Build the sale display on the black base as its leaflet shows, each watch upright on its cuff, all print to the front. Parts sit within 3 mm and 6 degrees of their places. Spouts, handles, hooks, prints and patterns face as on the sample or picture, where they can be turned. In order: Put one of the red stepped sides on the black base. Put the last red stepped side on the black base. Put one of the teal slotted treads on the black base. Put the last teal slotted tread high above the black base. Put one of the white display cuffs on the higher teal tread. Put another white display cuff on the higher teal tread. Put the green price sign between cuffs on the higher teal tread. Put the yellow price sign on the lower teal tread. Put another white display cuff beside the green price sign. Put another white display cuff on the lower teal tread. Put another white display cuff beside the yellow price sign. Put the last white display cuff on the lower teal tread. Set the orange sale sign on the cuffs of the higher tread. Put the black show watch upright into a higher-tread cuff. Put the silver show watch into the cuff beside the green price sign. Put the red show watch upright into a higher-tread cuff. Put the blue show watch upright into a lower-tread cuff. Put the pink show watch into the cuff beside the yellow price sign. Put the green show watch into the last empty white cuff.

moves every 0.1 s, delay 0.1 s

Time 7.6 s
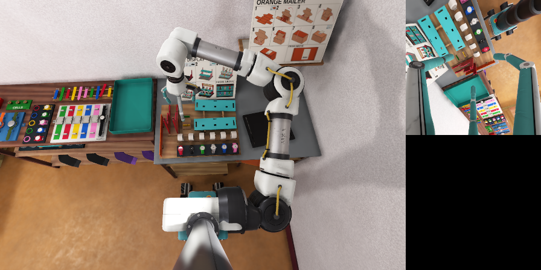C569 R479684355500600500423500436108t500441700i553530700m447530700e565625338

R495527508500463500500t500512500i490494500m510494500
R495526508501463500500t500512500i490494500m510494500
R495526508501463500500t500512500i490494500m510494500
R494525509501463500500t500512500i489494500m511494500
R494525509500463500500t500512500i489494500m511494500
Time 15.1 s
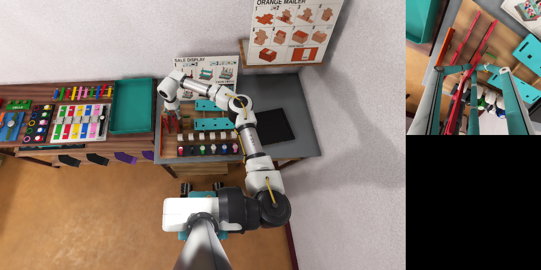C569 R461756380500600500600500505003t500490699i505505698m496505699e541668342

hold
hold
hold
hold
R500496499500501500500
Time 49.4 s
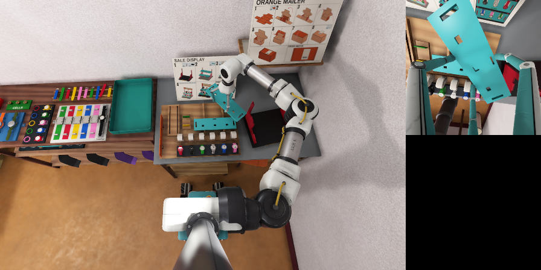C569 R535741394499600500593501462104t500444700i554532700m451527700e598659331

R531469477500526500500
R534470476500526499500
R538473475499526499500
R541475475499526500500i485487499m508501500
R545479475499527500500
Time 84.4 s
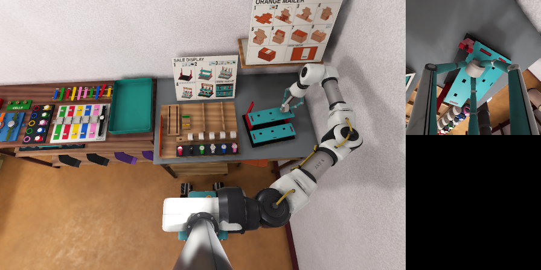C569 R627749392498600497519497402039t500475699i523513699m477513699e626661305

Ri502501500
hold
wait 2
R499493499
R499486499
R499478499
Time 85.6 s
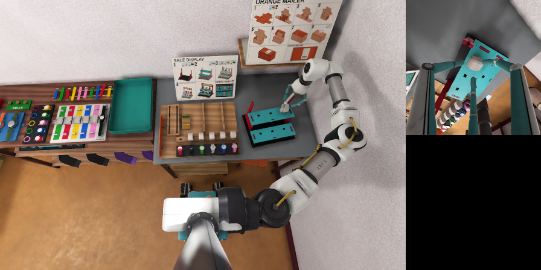C569 R625740391498600497519497402052t500467700i528516699m472516699e628658303

R447486473500507500500
R435487469500510500500
R428490466500514500500
R424493466500516500500e503498495
R422497466499519500500e499496502
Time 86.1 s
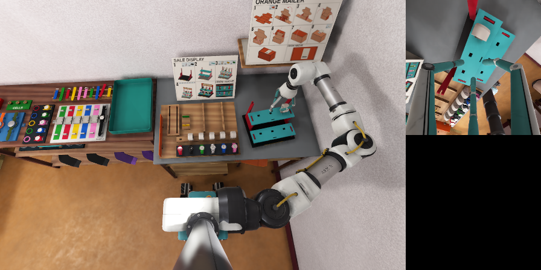C569 R601735380499600498505498400052t500467700i528516699m472516699e632656297

R421500467499521500500e495499508
R420503469499523500500e489502517
R420506471500524500500
R420509474500524500500
R420511476500524500500
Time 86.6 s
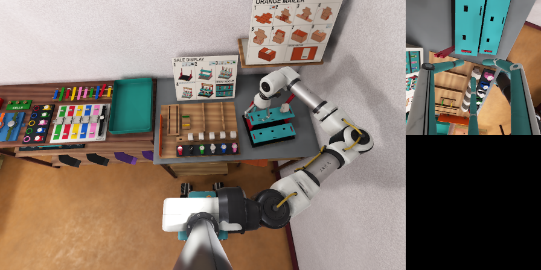C569 R571736368499600498477498403052t500467700i528516699m472516699e629655303

R419514478500524500500
R419516479500524500500
R419518482500524500500
R419519483500523500500e451512540
R419520485500522500500
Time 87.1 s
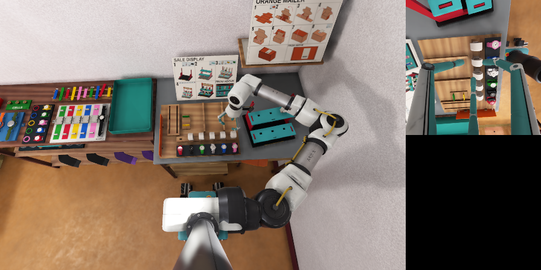C569 R533743358500600499442499419052t500467700i528516699m472516699e610661323

R420521487501521500500
R420523488501519500500
R422523491501517500500
R428521492500514500500
R438519494500511500500
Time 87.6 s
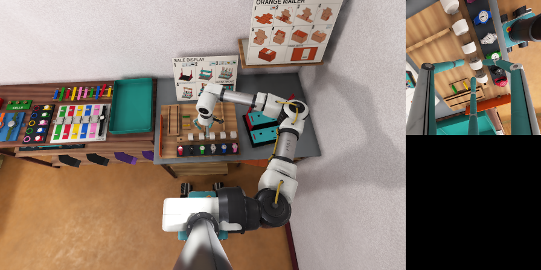C569 R499754354500600499421500439052t500467700i528516699m472516699e582669337

R453515495501507500500
R468512497501504500500
R482511498501502501500
R492510499
R498507500
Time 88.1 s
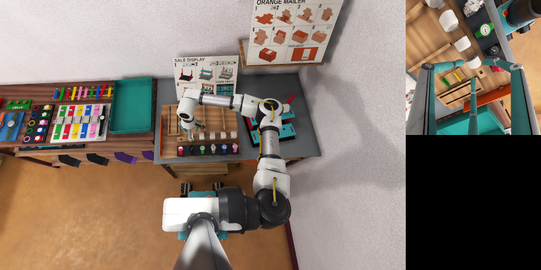C569 R484760353501600499416500446052t500467700i528516699m472516699e570674340

hold
hold
hold
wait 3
R500505498
R500512497
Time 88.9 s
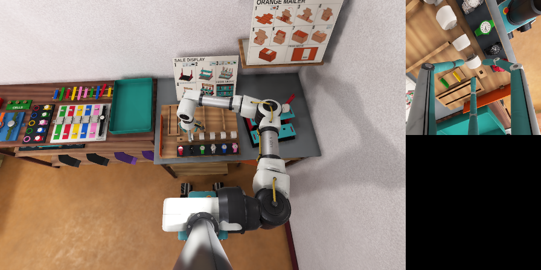C569 R483762353500600500416500446052t500467700i528516699m472516699e570675340

R500521497
R500526498e497511498
R500525499
R499519499
R499510499
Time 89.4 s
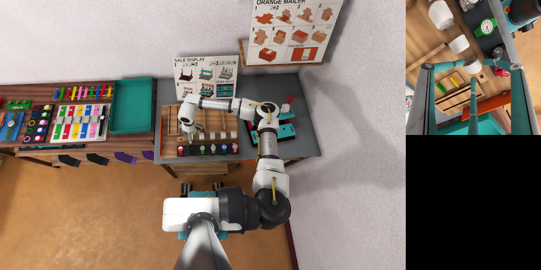C569 R484770352500600500416500446052t500467700i528516699m472516699e569678339

hold
hold
Rt500503500i498499500m502499500
Rt500509500i493496500m507496500
Rt500513500i490494500m510494500
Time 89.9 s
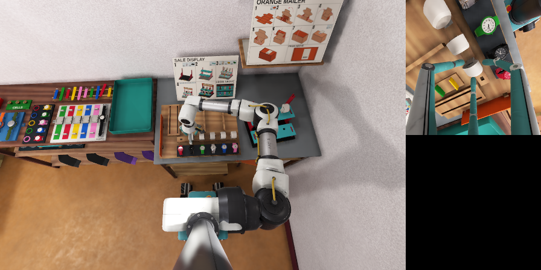C569 R484773352500600500416500446046t500471700i526515699m474515699e569680339

Rt500512500i490494500m510494500
Rt500501500i499500500m501499500
Rt500505498i494497498m506496498
Rt500509496i489494496m512493495
Rt500512496i486492495m515491494
Rm514491495
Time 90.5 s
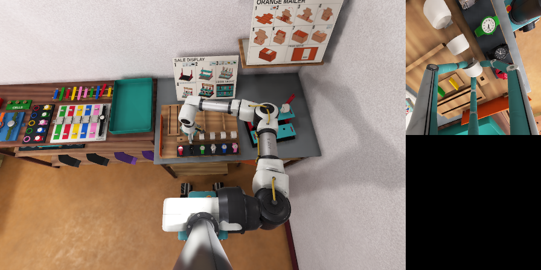C569 R484773352500600500416500446035t500477699i521513699m479513699e569680339

Rt500510497
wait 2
R499494499
R499488499
R499483499
R499480499500499500500
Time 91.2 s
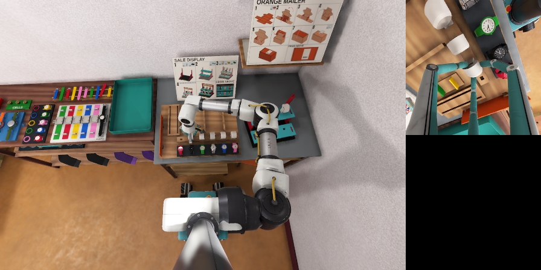C569 R484771352500600500416500446034t500478699i521512699m479513699e569679339

R500480500500494499500
R501479503500487499500
R504475505500478500500
R510470506500470500500
R518465508500463500500
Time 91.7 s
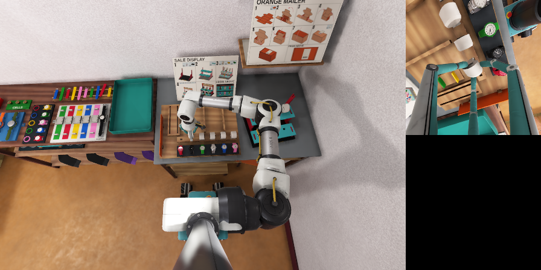C569 R484763353500600500423500436034t500478699i521512699m479513699e570674340

R526463509500459500500
R534462510499457500500
R541462510499456499500
R549462511500455499500
R554464511500455500500
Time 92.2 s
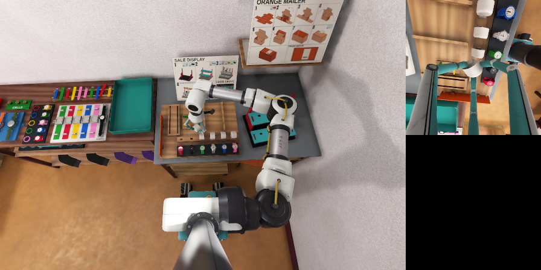C569 R496748357500600499473499404034t500478699i521512699m479513699e582664338

R561466511500455500500m513490495
R564468512499456500500
R568470513499456499500e551481470
R569472513499456499500
R569475513500455499500
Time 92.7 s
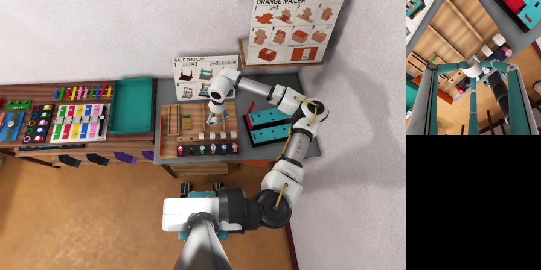C569 R522733363500600499538499407034t500477699i520512699m479512699e603655328

R569478513500455500500
R567482514500455500500
R566486515500455500500
R562490515500455499500
R559492515500455499500
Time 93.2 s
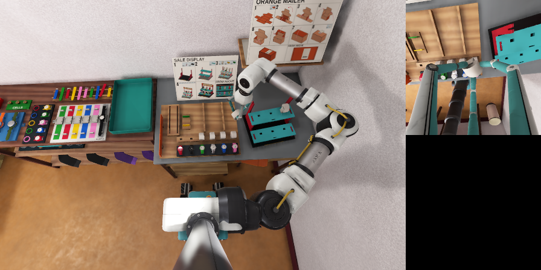C569 R555724370500600499590500456034t500477699i520512699m479512699e623651311

R554496515500455499500e518499479
R551500516499455499500e514499483
R547507516499456499500e510501487
R542513516500456500500e507505491
R536523515500457500500
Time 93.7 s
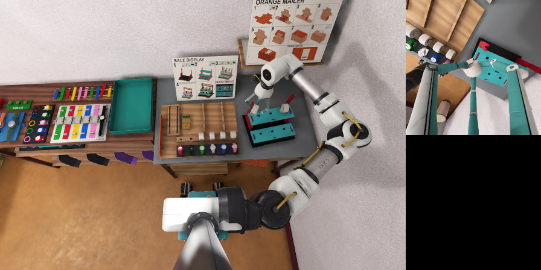C569 R578725377501600499598499521034t500477699i520512699m479512699e628652305

R530532514500460500500
R521538510500469499500
R512539507500480500500
R504532503501489500500
R501523500
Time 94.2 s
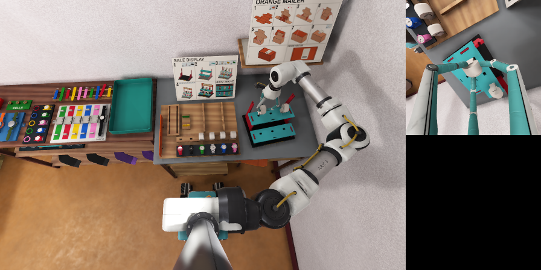C569 R589740383501600498577500563034t500477699i520512699m479512699e628657304

R499511499
hold
hold
hold
hold
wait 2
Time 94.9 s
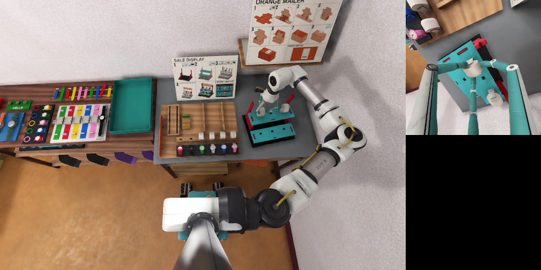C569 R589744383501600500576500565034t500477699i520512699m479512699e628659304

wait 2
R499500499
R499502500
R499503500501499500500
R499504500
R499504499
R499505498
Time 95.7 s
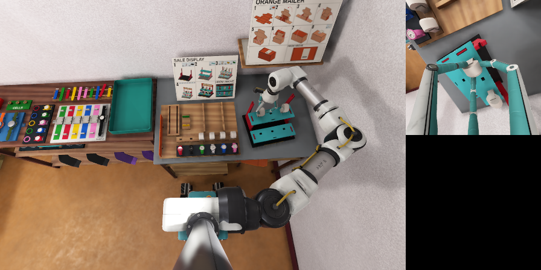C569 R589746383501600500575499566034t500477699i520512699m479512699e628659304

R498506499
R498507499
hold
hold
hold
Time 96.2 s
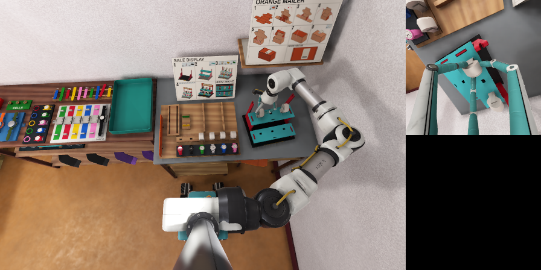C569 R589749383501600500575499566034t500477699i520512699m478512699e628660304

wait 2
Rt500505499i494496498m507495498
Rt500499500i500500501m500500501
Ri501500500m499500500
Rt500499500i501501500m499501500
Rt500498500i502501500m499501500
Rt500497500i502501500m498501500
Rt500496500i503502500m497501500
Rt500497500
Rt500498500i502501500
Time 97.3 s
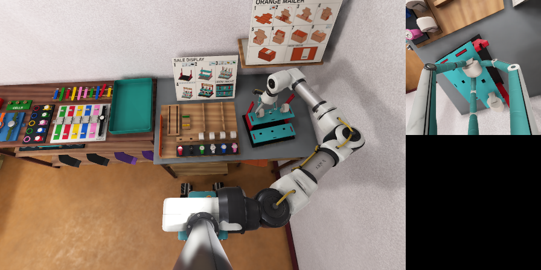C569 R589749383501600500575499566043t500472699i524514699m475514700e628660304

Rt500498500
Ri501500500
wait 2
R499493499
R499486499
R499473499
R496462498t500502500i498499500m503499500
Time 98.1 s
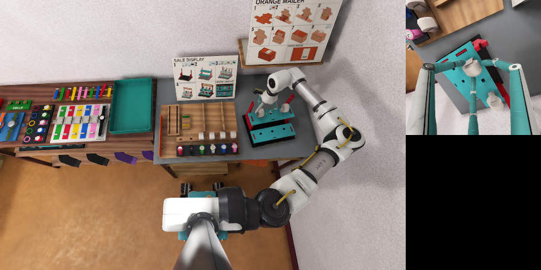C569 R589747383501600500575499566047t500469699i526515699m474515700e628660304

R486453499500499501500t500508500i494496500m508496500
R473451501500497501500t500511500i490494500m511494500e494482509
R454460502499494500500t500502500i500499500m501499500
R438473503499492499500t500504499i494496499m507496498
R426489503499491499500t500502500i499499500m502499500
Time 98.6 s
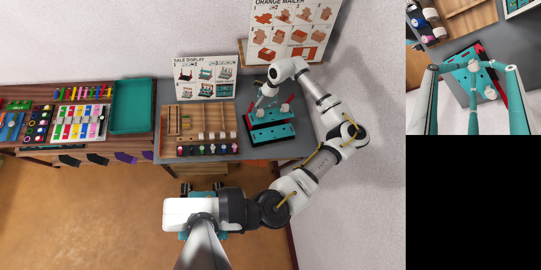C569 R578728384500600500572500569032t500477699i520511699m481511700e623652310

R421502503500490500500i497498500m503498500
R421513502500489500500t500503501i498499501m500500501
R422520502500488501500t500503499i495498499m505497498
R424525502500487501500t500501500i499500500m501500500
R425529502500486501500e453513532
